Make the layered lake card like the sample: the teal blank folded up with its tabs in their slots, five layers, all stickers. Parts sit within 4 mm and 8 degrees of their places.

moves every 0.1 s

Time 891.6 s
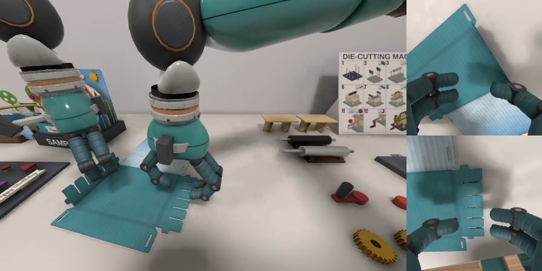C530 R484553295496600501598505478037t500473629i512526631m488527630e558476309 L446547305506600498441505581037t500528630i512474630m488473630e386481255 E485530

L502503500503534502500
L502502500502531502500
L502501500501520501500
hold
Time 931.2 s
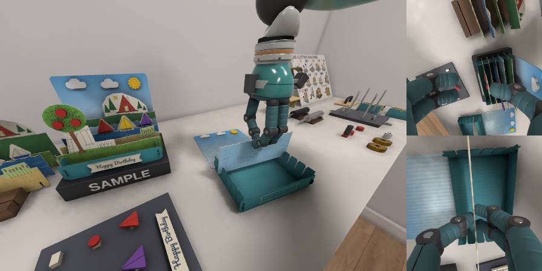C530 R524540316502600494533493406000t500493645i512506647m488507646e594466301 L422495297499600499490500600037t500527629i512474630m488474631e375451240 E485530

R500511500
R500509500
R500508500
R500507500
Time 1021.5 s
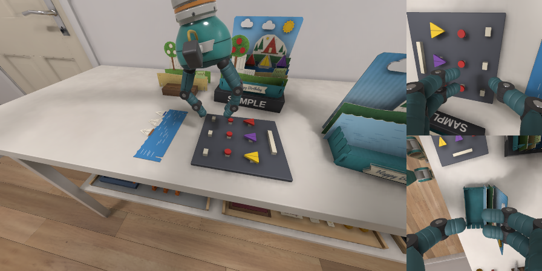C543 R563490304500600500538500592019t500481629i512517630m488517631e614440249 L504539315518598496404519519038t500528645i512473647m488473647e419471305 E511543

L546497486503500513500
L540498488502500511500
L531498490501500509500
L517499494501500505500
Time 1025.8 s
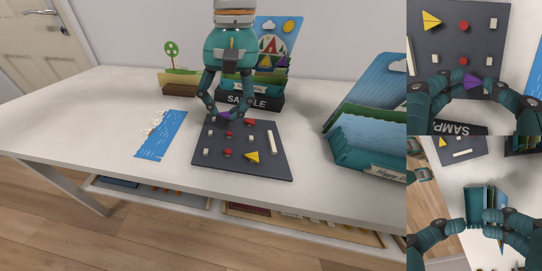C543 R563489304500600500538500592019t500481629i512517630m488517631e614440249 L505542318500600500402500520022t500520645i512480646m488480646e433469307 E511543

L458504521
L458505521
L458504521501501500500
L458504521
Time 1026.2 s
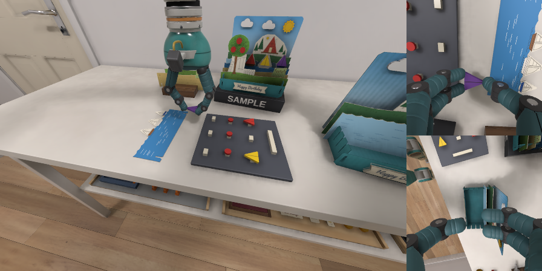C543 R563490304500600500538500592019t500481629i512517630m488517631e614440249 L486543328500600500402500521022t500520645i512480646m488480646e417469305 E511543

L458504521
L459504521e473496492
L460504521e476495492
L465504518e480497493
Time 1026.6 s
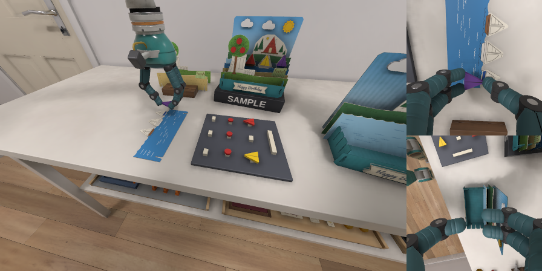C543 R563489304500600500538500592019t500481629i512517630m488517631e614440249 L468545337501600500402501521022t500520645i512480646m488480646e405468302 E511543

L472503513
L485501508
L496500503
hold
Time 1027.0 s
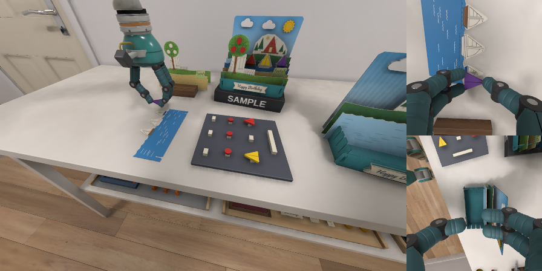C543 R563489304500600500538500592019t500481629i512517630m488517631e614440249 L463546340501600500402500521022t500520645i512480646m488480646e401467300 E511543

hold
hold
hold
L499509502500502500500
L499517503500503500500
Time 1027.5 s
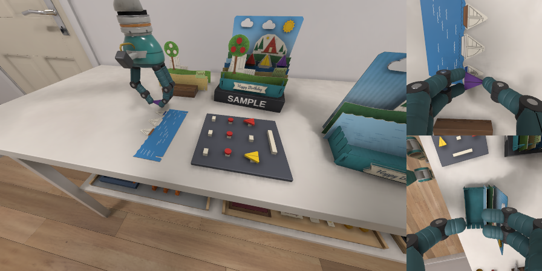C543 R563489304500600500538500592019t500481629i512517630m488517631e614440249 L463547340500600500402500522022t500520645i512480646m488480646e401468300 E511543

L499517502
L500511501t500495499i500504499m500504499
L500507500t500498500i500501500m500501500
Lt500501500i500499500m500499500
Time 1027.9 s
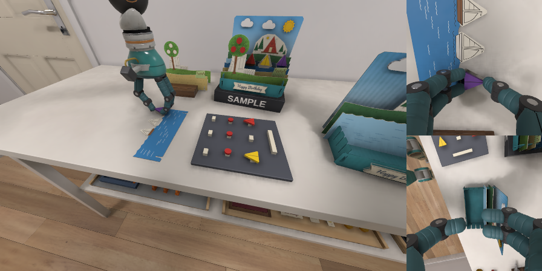C543 R563489304500600500538500592019t500481629i512517630m488517631e614440249 L462553340500600500403500523023t500520645i512480646m488480646e402471300 E511543

Lt500502500i500498500m500498500
Lt500503500i500497500m500497500
Lt500504500i500496500m500496500
hold
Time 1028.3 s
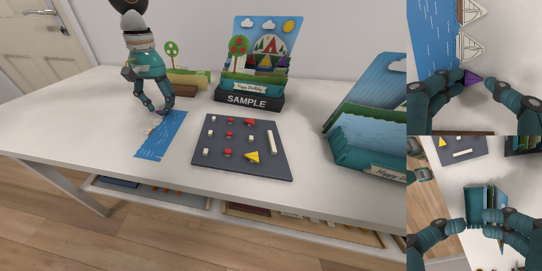C543 R563489304500600500538500592019t500481629i512517630m488517631e614440249 L462553340500600500403500523029t500524646i512477646m488477647e402471300 E511543

Lt500503500
hold
Li500499500m500499500
L500499500
L500494500
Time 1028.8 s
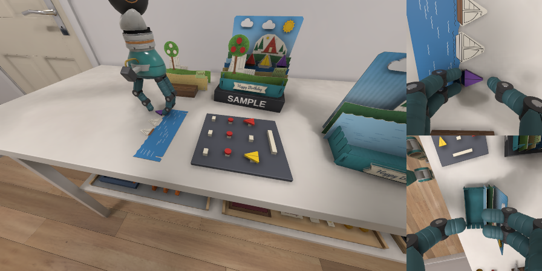C543 R563489304500600500538500592019t500481629i512517630m488517631e614440249 L462552340500600500403500523035t500526646i512475647m488475647e402471300 E511543

L500489500
L500492500
hold
hold
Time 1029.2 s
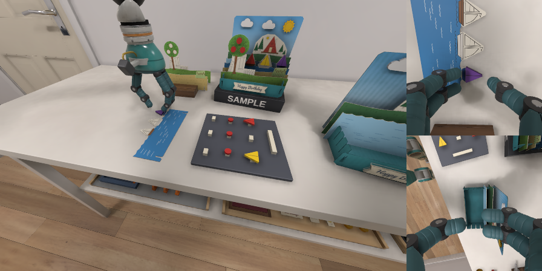C543 R563489304500600500538500592019t500481629i512517630m488517631e614440249 L462550341500600500403500523035t500526646i512475647m488475647e401470300 E511543

L514502496
L526503493
L520504494
L506506498
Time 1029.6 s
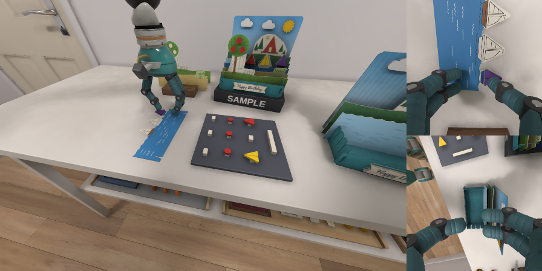C543 R563489304500600500538500592019t500481629i512517630m488517631e614440249 L470551338500600500403500523035t500526646i512475647m488475647e406471302 E511543

L500507500
L499505500
L500504500
L500503500
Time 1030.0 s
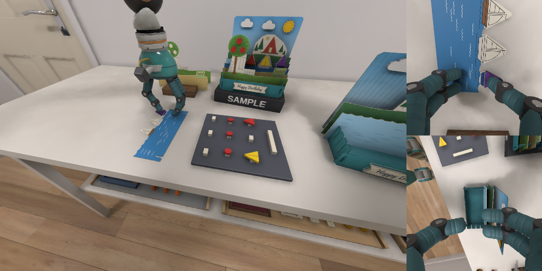C543 R563489304500600500538500592019t500481629i512517630m488517631e614440249 L470552339500600500403500523035t500526645i512475647m488475647e407472302 E511543

L500500500
L500495500
L500487500t500501500
L500481500e498487500
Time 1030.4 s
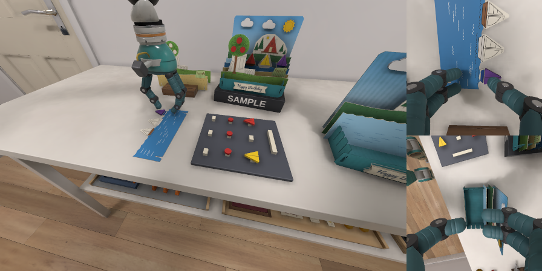C543 R563489304500600500538500592019t500481629i512517630m488517631e614440249 L470548338500600500403500523035t500527645i512475647m488475647e406471302 E511543

L500487500
hold
Lt500499500
hold
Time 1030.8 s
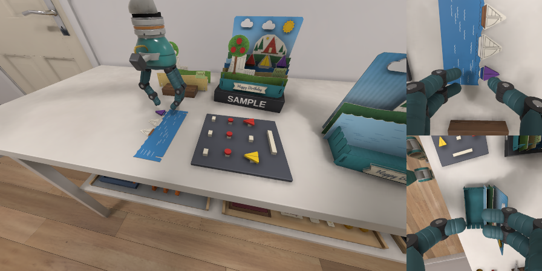C543 R563490304500600500538500592019t500481629i512517630m488517631e614440249 L470547338500600500403500523035t500527645i512475647m488475647e406469302 E511543

L502499498t500501500i500499500m500499500
L514496488
L527493476
L536492469i500499500
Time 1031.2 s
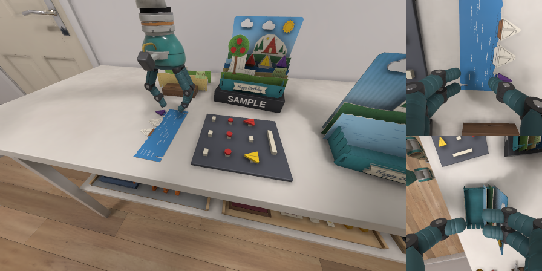C543 R563490304500600500538500592019t500481629i512517630m488517631e614440249 L477545332500600500403500523037t500528645i512474647m488474647e408468303 E511543

L540493465500499501500
L542493464e529498508
L542493464499499500500e531498507
L541493464e533500505
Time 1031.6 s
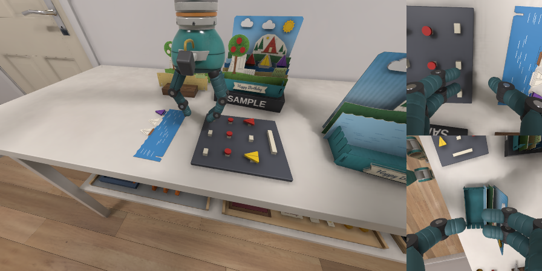C543 R563489304500600500538500592019t500481629i512517630m488517631e614440249 L496541316499600500402499522037t500528645i512473647m488474647e420468306 E511543

L541493464e535500504
L541493465500499500500
L540494465
L535493470
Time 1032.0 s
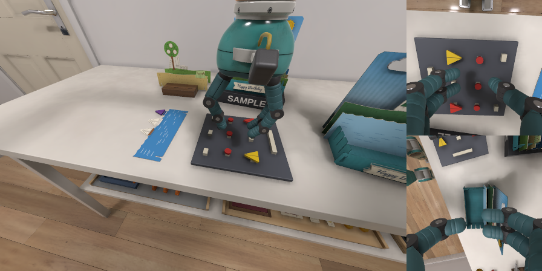C543 R563489304500600500538500592019t500481629i512517630m488517631e614440249 L513538300499600500402499521038t500528645i512473647m488474647e437468307 E511543

L528495476
L516498486
hold
hold
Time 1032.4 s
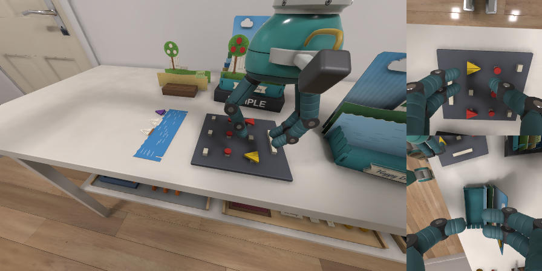C543 R563489304500600500538500592019t500481629i512517630m488517631e614440249 L519537295499600500402499521038t500528645i512473647m488474647e445468306 E511543

hold
L500510500499499499500
L500521500
L500526501
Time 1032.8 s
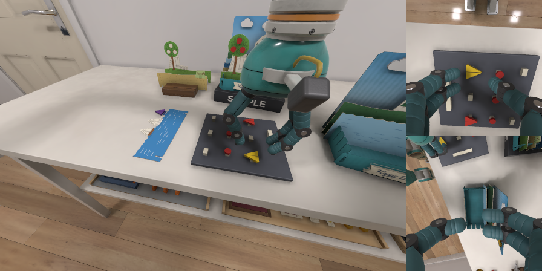C543 R563489304500600500538500592019t500481629i512517630m488517631e614440249 L519543295500600499402500520038t500528645i512473647m488474647e445471306 E511543

L500524501
L500519500
L500514499
L501507500
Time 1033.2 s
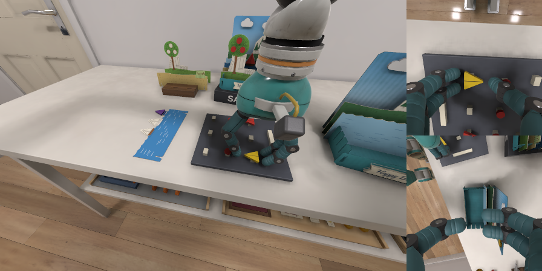C543 R563489304500600500538500592019t500481629i512517630m488517631e614440249 L519551295500600500402500520038t500528645i512473647m488474647e445476305 E511543

L500502500
hold
Lt500496500i500504500m500504500
Lt500495500i500505500m500505500
Lt500495500i500505500m500505500
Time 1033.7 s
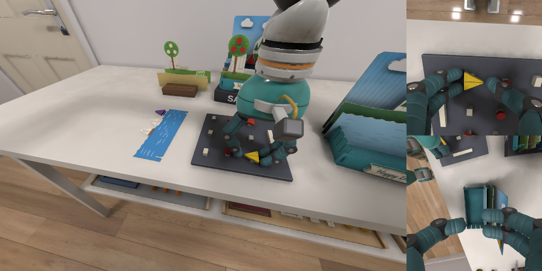C543 R563489304500600500538500592019t500481629i512517630m488517631e614440249 L519551296500600500402500520030t500524645i512477647m488477647e445477305 E511543

Lt500495500i500505500m500505500
Lt500495500i500505500m500505500
Lt500495500i500505500m500505500
Lt500499500i500501500m500501500
Lt500497499i500503499m500504499
Lt500494498i500505498m500506498
hold
Lt500493498i500506498m500507498
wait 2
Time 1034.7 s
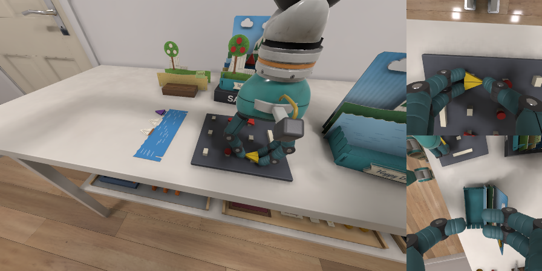C543 R563489304500600500538500592019t500481629i512517630m488517631e614440249 L519551296500600500402500520022t500520646i512480647m488480647e445477305 E511543

L500497500
L500493500
L500488500
L500483500e499487502
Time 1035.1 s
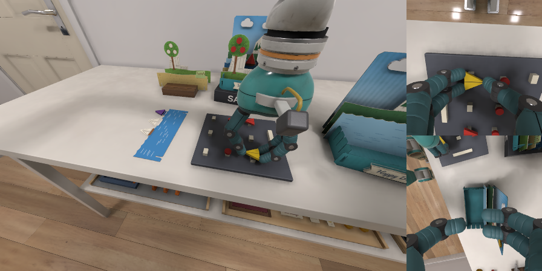C543 R563489304500600500538500592019t500481629i512517630m488517631e614440249 L519548295500600500402500520022t500520646i512481647m488481647e445475305 E511543

L500478501e498484502
L500477500e498485502
L500486500
hold
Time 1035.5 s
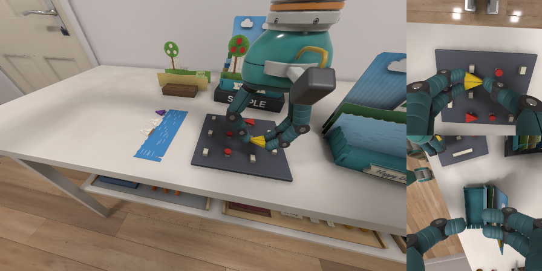C543 R563490304500600500538500592019t500481629i512517630m488517631e614440249 L519540296500600500402500520022t500520646i512481647m488481647e445470306 E511543

hold
hold
L486501508
L472503516
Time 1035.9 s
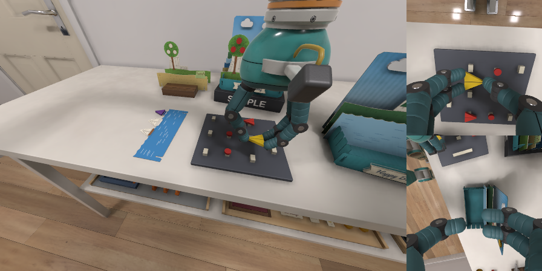C543 R563489304500600500538500592019t500481629i512517630m488517631e614440249 L517540297500600500402500520022t500520646i512481647m488481647e442469306 E511543

L463504521
L459504523500501500500
L458504524
L459505523500501500500
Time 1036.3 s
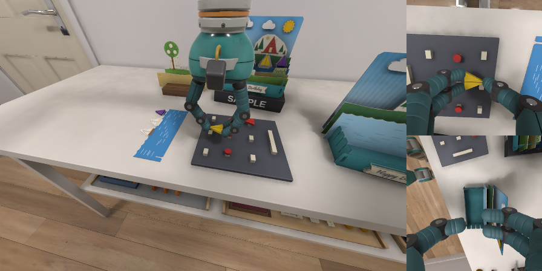C543 R563489304500600500538500592019t500481629i512517630m488517631e614440249 L500542307500600499402500521022t500520646i512481647m488481647e425469306 E511543

L458505523e462494494
L458504524501501500500
L459504524
L459505523
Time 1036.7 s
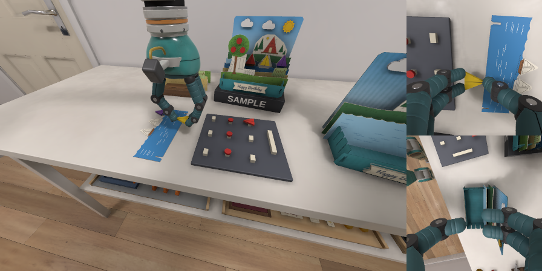C543 R563489304500600500538500592019t500481629i512517630m488517631e614440249 L481544317501600500402501522022t500520646i512481647m488481647e409467303 E511543

L459504524500501501500
L460504523
L466503520
L473503515
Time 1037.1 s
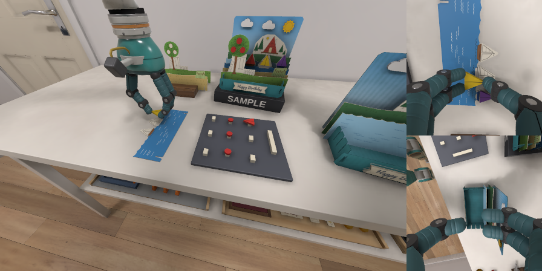C543 R563489304500600500538500592019t500481629i512517630m488517631e614440249 L464546327500600500403500523022t500520646i512481647m488481647e397466298 E511543

L485502509
hold
hold
hold
